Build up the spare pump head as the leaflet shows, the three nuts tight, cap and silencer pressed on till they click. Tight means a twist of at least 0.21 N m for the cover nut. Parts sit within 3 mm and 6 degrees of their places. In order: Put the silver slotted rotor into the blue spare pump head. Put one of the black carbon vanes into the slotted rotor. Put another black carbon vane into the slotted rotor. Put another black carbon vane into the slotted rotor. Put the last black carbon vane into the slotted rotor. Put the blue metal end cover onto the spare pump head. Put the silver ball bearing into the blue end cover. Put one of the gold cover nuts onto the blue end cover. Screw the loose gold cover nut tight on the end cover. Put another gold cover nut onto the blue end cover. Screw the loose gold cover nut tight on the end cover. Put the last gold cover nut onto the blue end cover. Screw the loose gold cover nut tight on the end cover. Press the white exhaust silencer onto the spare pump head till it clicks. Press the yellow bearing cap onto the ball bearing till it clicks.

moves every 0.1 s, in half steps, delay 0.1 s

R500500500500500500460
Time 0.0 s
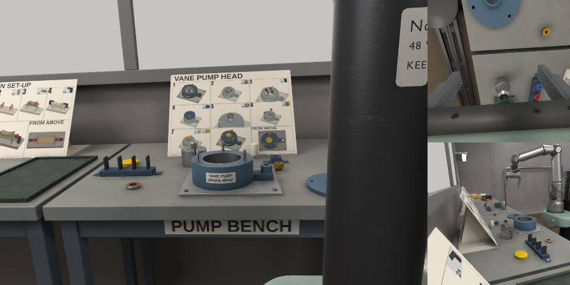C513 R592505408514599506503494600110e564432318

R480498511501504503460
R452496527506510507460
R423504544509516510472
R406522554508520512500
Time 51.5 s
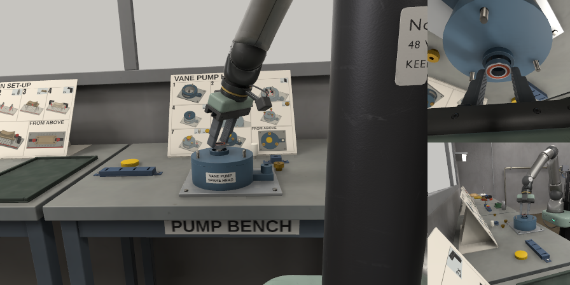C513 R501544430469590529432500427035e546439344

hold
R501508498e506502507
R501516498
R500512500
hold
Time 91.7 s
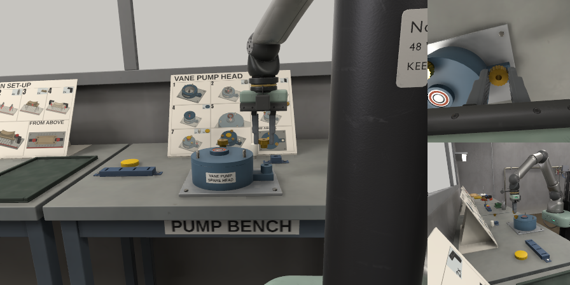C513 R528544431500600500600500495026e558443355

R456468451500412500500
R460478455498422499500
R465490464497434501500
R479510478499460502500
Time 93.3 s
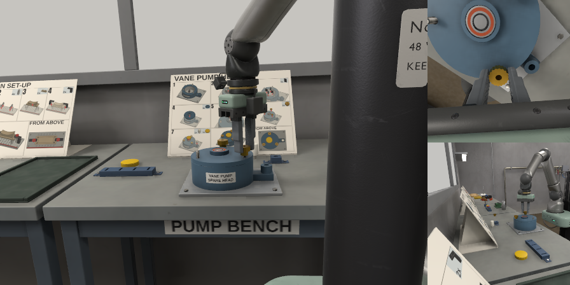C513 R517546419500600500576500565026e557442352

hold
R501502498500506500500
R500502500500544500500
R500502500500586500500
R500502500500606500500
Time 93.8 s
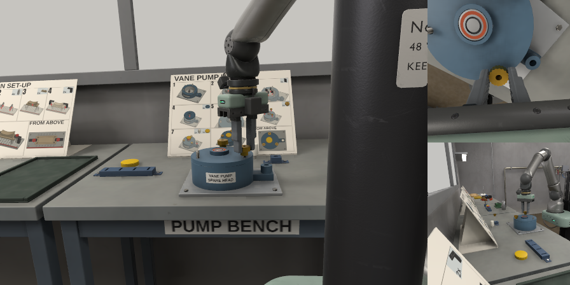C513 R517546419500600500593500537026e556442351

R500502500500608500500
R500502500500608500500
R500502500500608500500
R500502500500608500500
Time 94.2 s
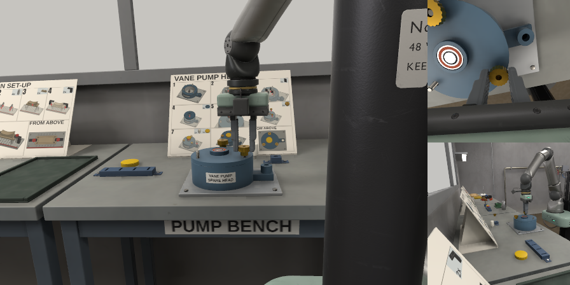C513 R517547419500600500590500457026e552441349

R500502500500608500500
R500502500500608500500
R500502500500608500500
R501502498500608500500
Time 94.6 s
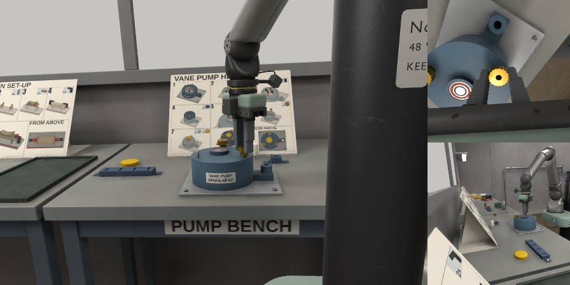C513 R517547419500600500530500405026e548441348

R501502498500608500500
R501502498500608500500
R501502498500608500500
R501502498500608500500
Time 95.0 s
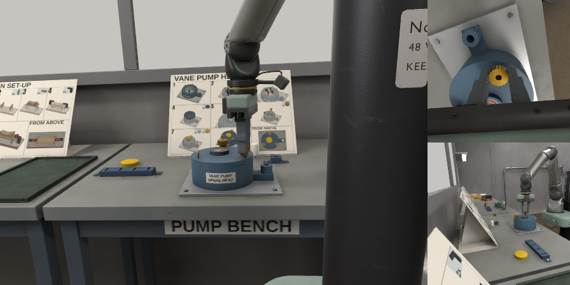C513 R517547419500600500451500413026e544441346

R501502498500600500500
R501502498500562500500
hold
hold
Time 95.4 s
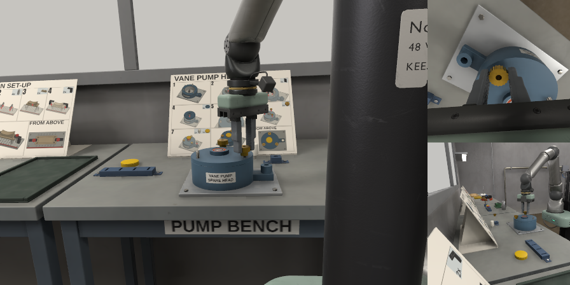C513 R517547419500600501416500446026e542441345

hold
R501502498498452499510
R501502498498406499509
R500500500500390500500
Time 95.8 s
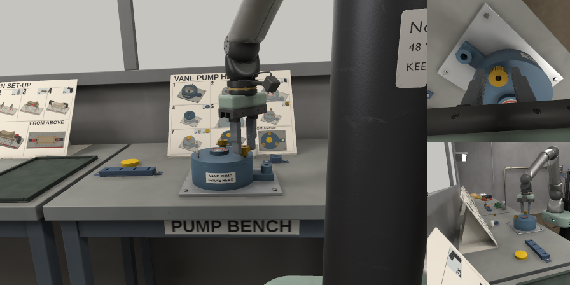C513 R517547419500600500440500420035e543441346

R500500500500388500500e525498508
R500500500500390500500
R502500501500390500500
R500500500500388500500
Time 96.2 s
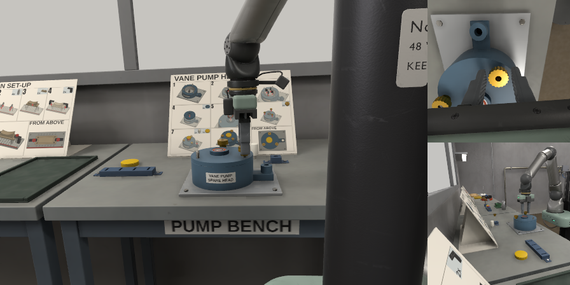C513 R517547418500600500521500402035e548441348

R500500500500390500500
R500500500500390500500
R500500500500390500500
R500500500498390499500
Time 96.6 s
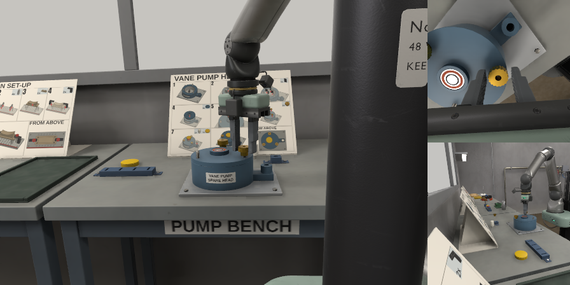C513 R517547419500600501587500451035e552441349

R500500500498390499500
R500500500500388500500
R500500500500388500500
R500500500500390500500
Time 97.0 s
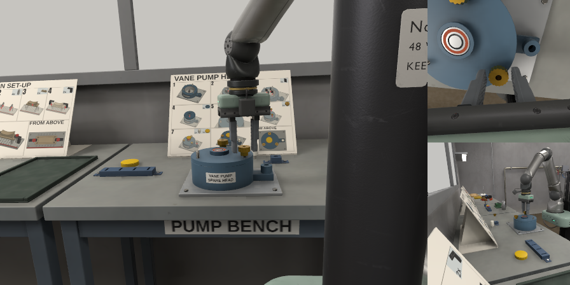C513 R517547418500600500594500534035e555442351

R500500500500390500500
R500500500500390500500
R500500500500390500500
R500500500500390500500e529506514
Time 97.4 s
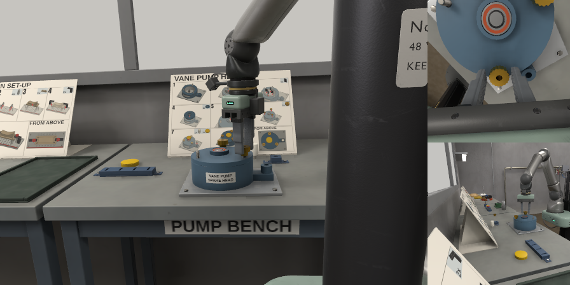C513 R517547419500600500538500593035e559442353

R500500500500388500500
R502500501500390500500
R500500500500390500500
R500500500500390500500
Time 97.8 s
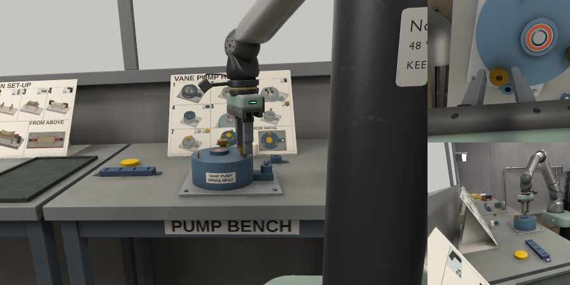C513 R517547418500600500455500589035e566444356

R500500500500390500500
R500500500500388500500
R500500500500388500500
R500502500500390500500
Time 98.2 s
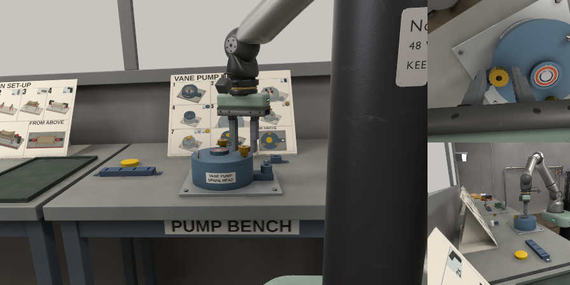C513 R517547418500600500403500525035e572447360

R500502500500390500500
R500500500500390500500
R500500500500406500500
R500500500500486500500
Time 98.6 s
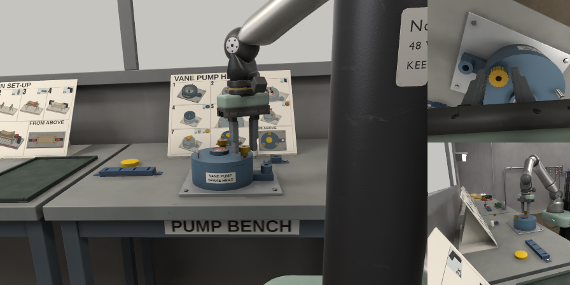C513 R517547418500600500415500448035e579451365

R500500500500572500465
R498500499500610500500
R500500500500616500500
R500500500500616500500
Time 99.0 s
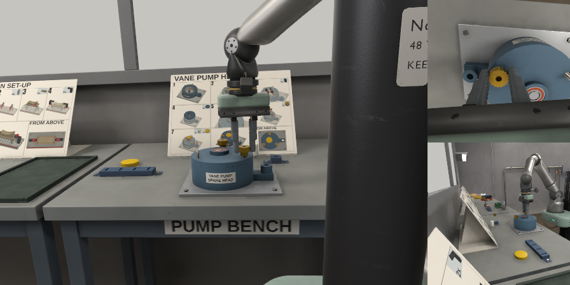C513 R517547418500600500401500514027e573447361

R500500500502616501500
R502500501500616500500
R502500501500616500500
R502500501500618500500
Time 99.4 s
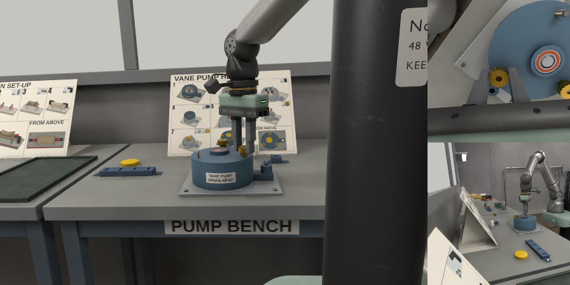C513 R517547419500600500449500586027e565444356

R503500499500616500500
R503500499501616498500
R503500499499616497500
R503500499498616499500
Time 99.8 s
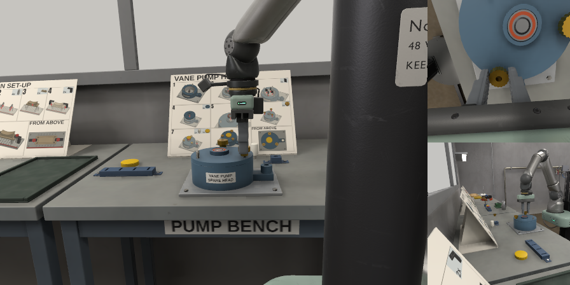C513 R517547419500600500535500594027e559442353

R503500499500616500500
R503500497500616500500e486496492
R502500496498616499500
R502500496498616499500
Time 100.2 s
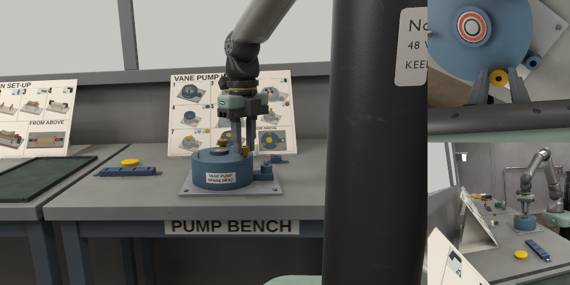C513 R517547419500600500595500532027e555442351

R501500498500616500500
R501500498500616500500
R501500498498616499500
R501500498500616500500
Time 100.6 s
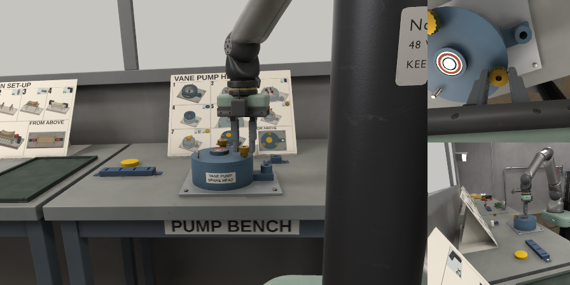C513 R517547419500600500584500446026e551441349

R501500498500616500500
R501500498500616500500
R501500498500616500500
R501500498500616500500
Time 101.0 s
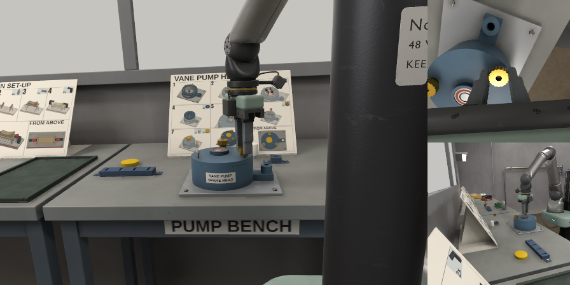C513 R517547419500600500512500401026e547441348

R501500498500616500500
R501500498500616500500
R501500498500608500500
R501500498500566500500
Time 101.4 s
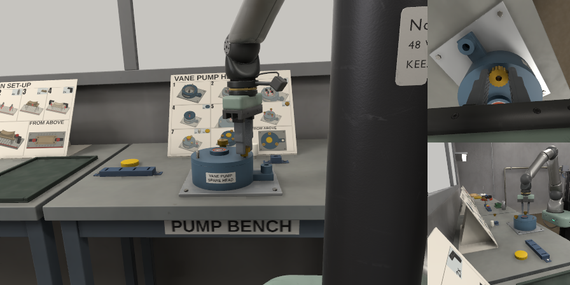C513 R517547419500600500432500427026e543441346

R501500498500522500500
hold
hold
R501500498500450500510
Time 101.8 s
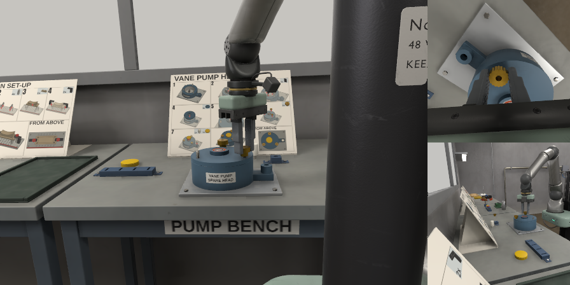C513 R517547419500600500425500434026e543441346

R501500498500400500509
R500500500500382500500
R500500500500384500500
R500500500500384500500
